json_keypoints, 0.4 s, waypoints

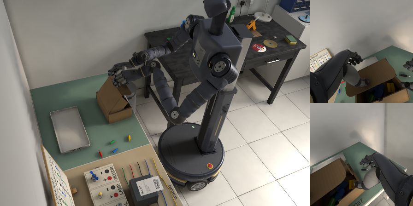R 571 -151 127, 50 61 -61, 79 -61 3, 59, tips 15 10 124, 21 84 126, 4 84 125, -13 84 122, -27 86 110. L 564 -19 209, 53 -12 -84, -84 -20 -50, 60, tips 14 -9 124, 21 -84 125, 4 -84 125, -12 -85 122, -27 -87 109. Base. Camera 767 1248 1366, -22 -66 -71, -97 24 8
{"right": {"points": [511.5, -224.5, 200.0, 540.1, -126.6, 125.5, 602.8, -174.8, 128.2], "thumb": [15.0, 9.6, 124.3], "index": [21.4, 83.6, 125.5], "middle": [4.4, 83.8, 125.2], "ring": [-12.6, 84.5, 121.5], "little": [-27.1, 86.2, 109.6]}, "left": {"points": [501.0, -4.8, 309.3, 530.7, -27.5, 188.4, 598.3, -11.4, 228.6], "thumb": [14.2, -9.0, 124.4], "index": [20.6, -84.3, 125.5], "middle": [4.2, -84.3, 125.3], "ring": [-12.3, -85.1, 121.6], "little": [-27.2, -86.8, 109.0]}, "base": [0.0, 0.0, 0.000]}

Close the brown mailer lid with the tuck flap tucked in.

{"right": {"points": [551.0, -242.2, 208.5, 548.7, -147.8, 124.6, 622.4, -176.6, 127.5], "thumb": [15.1, 9.7, 124.3], "index": [21.3, 83.9, 125.5], "middle": [4.4, 84.1, 125.2], "ring": [-12.7, 84.6, 121.4], "little": [-27.3, 86.5, 109.2]}, "left": {"points": [500.8, -3.9, 306.4, 530.0, -26.9, 185.3, 598.5, -10.5, 226.1], "thumb": [14.5, -8.0, 124.4], "index": [20.6, -84.5, 125.5], "middle": [4.2, -84.3, 125.6], "ring": [-12.3, -85.2, 121.4], "little": [-27.2, -86.7, 109.0]}}
